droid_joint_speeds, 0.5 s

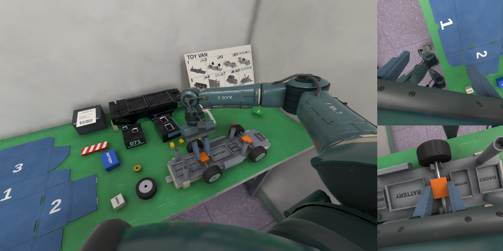R joints 80 45 -95 93 -77 97 -132, 386 -222 66, -47 0 -88, -1 100 0, 29. L joints 89 93 -79 130 -83 98 -82, 299 377 197, -1 1 -100, 87 -49 -1, 110. Torso joints 384. Base. Head -25 43. Camera 105 -35 517, 67 -31 -68, -42 -91 0

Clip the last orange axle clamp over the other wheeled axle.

[-0.06, -0.03, -0.02, -0.06, -0.04, -0.05, -0.05, 1.00, 0.00, -0.02, 0.00, -0.01, 0.00, 0.00, 0.01, 0.00, -0.001, 0.000, 0.000, 0.000, 0.00, 0.00]
